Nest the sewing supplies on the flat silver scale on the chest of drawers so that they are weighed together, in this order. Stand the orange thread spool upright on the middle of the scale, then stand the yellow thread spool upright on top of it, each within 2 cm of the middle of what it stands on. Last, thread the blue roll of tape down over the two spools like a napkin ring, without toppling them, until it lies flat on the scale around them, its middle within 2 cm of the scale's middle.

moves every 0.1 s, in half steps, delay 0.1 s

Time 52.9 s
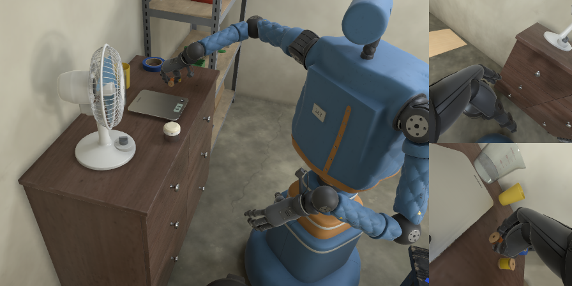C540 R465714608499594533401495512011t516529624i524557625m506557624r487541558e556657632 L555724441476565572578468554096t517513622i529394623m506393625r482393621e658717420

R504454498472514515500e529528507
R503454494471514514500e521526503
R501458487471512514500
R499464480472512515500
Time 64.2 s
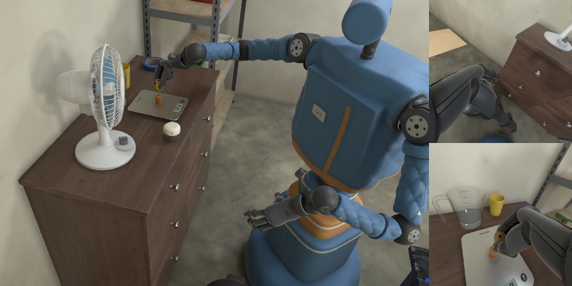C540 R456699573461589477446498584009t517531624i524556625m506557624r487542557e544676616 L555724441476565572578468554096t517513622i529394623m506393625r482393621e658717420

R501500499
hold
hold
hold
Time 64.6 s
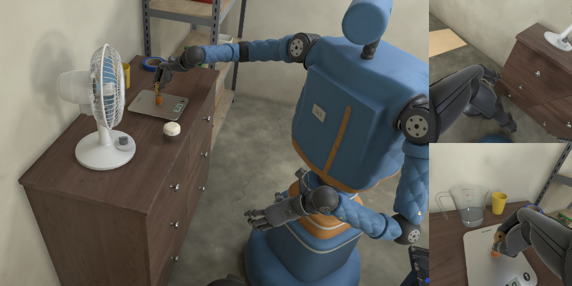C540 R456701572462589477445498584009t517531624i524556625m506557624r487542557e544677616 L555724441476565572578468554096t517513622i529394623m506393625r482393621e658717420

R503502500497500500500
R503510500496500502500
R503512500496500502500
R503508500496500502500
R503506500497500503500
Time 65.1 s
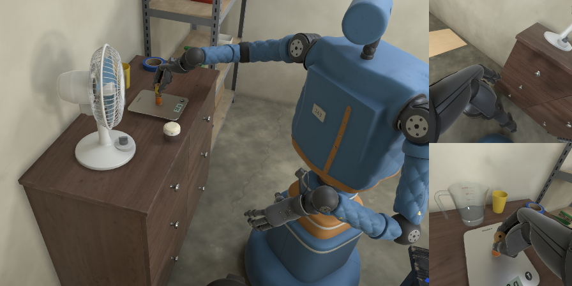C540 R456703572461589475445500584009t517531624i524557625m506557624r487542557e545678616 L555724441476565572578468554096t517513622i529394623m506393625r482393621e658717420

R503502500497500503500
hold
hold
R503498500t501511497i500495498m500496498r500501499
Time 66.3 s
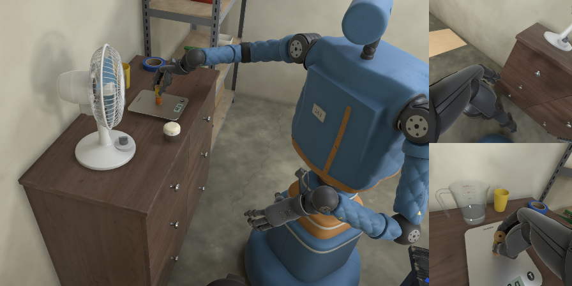C540 R456705572461588471443501582021t517526624i525563625m506564624r487542558e547679617 L555724441476565572578468554096t517513622i529394623m506393625r482393621e658717420

R503492500t500484500i502518500m500517501r500499506
R503482500t500482500i502518500m500518501r500499505e494488503
R503466503t500482500i502517500m500518500
R502450507501502501500t501485500i501514500m500518499r500500502
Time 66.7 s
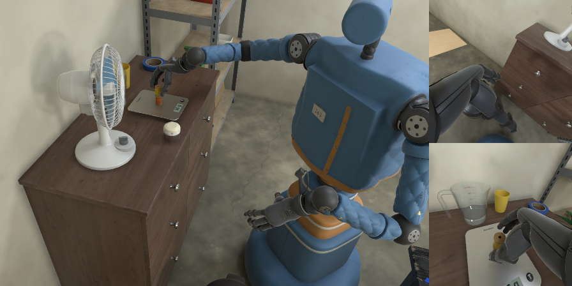C540 R456703573461588471442501582062t517507624i527585625m506585625r487540565e547677618 L555724441476565572578468554096t517513622i529394623m506393625r482393621e658717420

R499440518501506499500t500488499i501510500m500513499
R492446550503510497500t500494499i501507500
R488462581503514497500i500505500m500503500
R486480598503516497500
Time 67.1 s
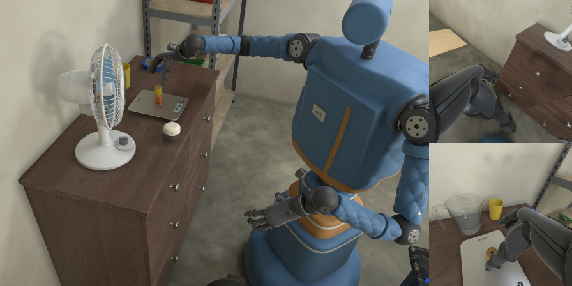C540 R454692581461588475447501585091t517493623i528600625m506601624r487540567e545672619 L555724441476565572578468554096t517513622i529394623m506393625r482393621e658717420

R483492601503516497500
R482500603503516497500
R483502601503516497500e510490512
R483504601503514500500e508490510
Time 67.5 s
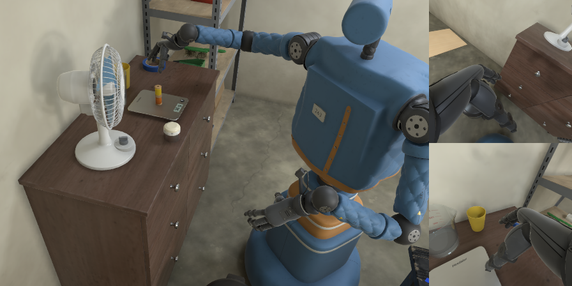C540 R450691603461590480458501591093t517492623i529601625m506601624r487540567e548669623 L555724441476565572578468554096t517513622i529394623m506393625r482393621e658717420

R483502601504514498500e503490506
R485504603503516497500e496486502
R483502601503516497500e492480500
R483502601504516498500e486476498
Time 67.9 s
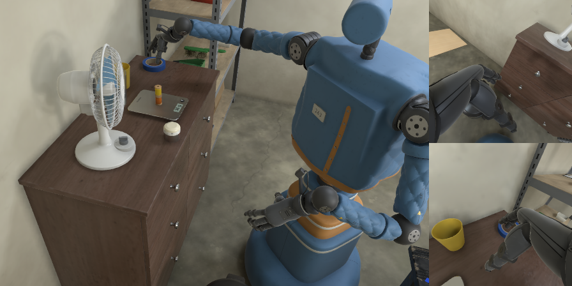C540 R446693626461591486468501595093t517492623i529601625m506601624r487540567e549667625 L555724441476565572578468554096t517513622i529394623m506393625r482393621e658717420

R483504598504516498500
R484512594504516498500
R486520590504516498500
R489538574504514498500
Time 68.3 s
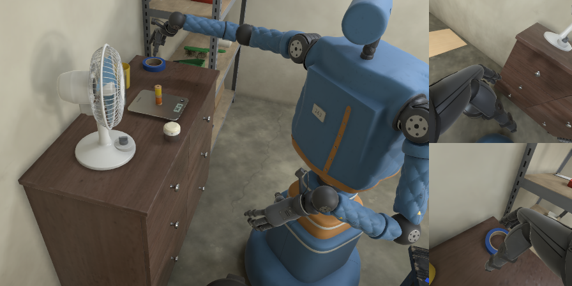C540 R442696648461592493479499598093t517492623i529601625m506601624r487540567e545662624 L555724441476565572578468554096t517513622i529394624m506393625r482393621e658717420

R492554553504514498500
R496556531504514498500
R496546516503512500500
R499530504503508500500
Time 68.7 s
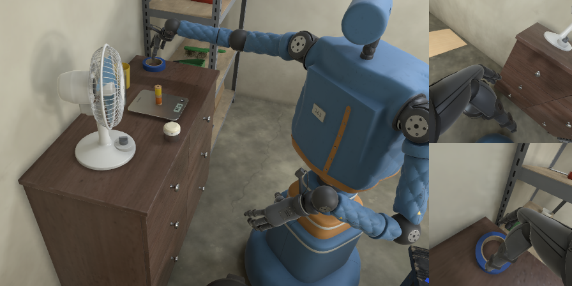C540 R440708659463593498489498599093t517492623i529601625m506601624r487540567e538665616 L555724441476565572578468554096t517513622i529394623m506393625r482393621e658718420

R501514501
hold
hold
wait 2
R504496498
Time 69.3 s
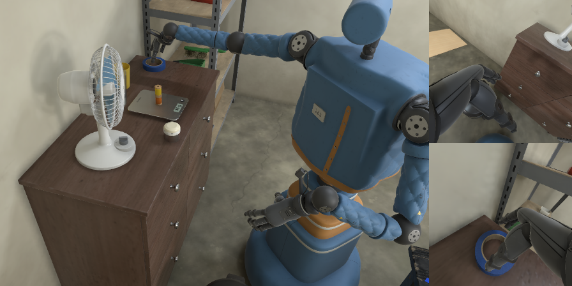C540 R439711660463593500492497600093t517492623i529601625m506601624r487540567e536667613 L555724441476565572578468554096t517513622i529394623m506393625r482393621e658717420

hold
R506496497
hold
hold
hold
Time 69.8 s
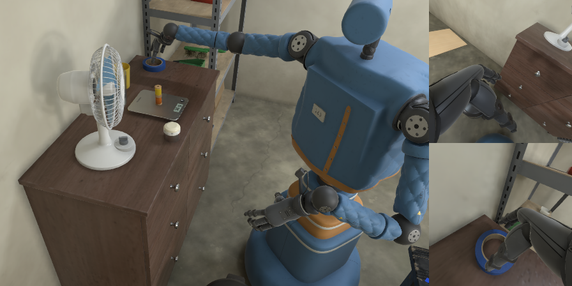C540 R439711660463593500492497600093t517492623i529601625m506601624r487540567e536667613 L555724441476565572578468554096t517513622i529394623m506393625r482393621e658717420

R503496500i500501499
Rt500494498i501507497m500504499r500500503
Rt500484494i502516492m500513495r500505522
Rt500476488i503523487m500519491r497539546
Rt500477485i502521485m500524485r494576538
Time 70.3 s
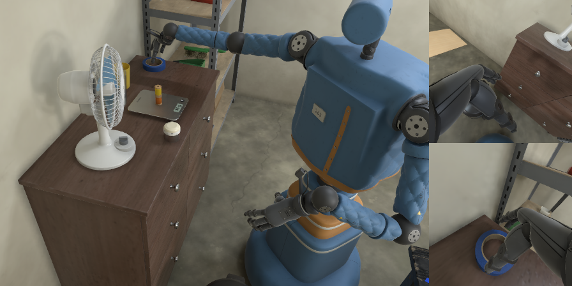C540 R439711660463593500492497600096t517486621i529608622m506606623r487540573e536667613 L555724441476565572578468554096t517513622i529394623m506393625r482393621e658717420

Rr493578515
Ri501506494m500510492
hold
Ri500501499r499511494
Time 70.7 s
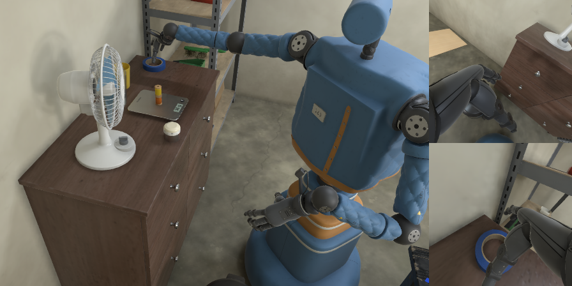C540 R439711660463593500492497600096t516464607i532629607m506630609r481620610e536667613 L555724441476565572578468554096t517513622i529394623m506393625r482393621e658717420

R504500498
R503510500
R501520499
R500526497
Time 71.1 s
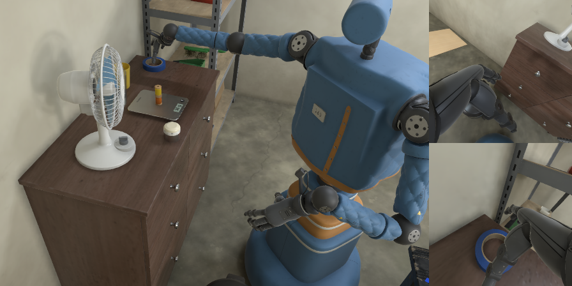C540 R439713660463593500492497600096t516463607i532630606m506631607r480631604e535667612 L555724441476565572578468554096t517513622i529394623m506393625r482393621e658717420

R499528499
R500524500
R501518499500500500500
R501510499
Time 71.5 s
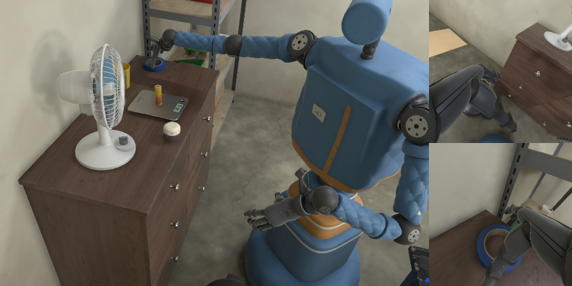C540 R438719660463593500492497600096t516463607i532630606m506631607r479631604e533669609 L555724441476565572578468554096t517513622i529394623m506393625r482393621e658717420

R503506497
hold
hold
hold
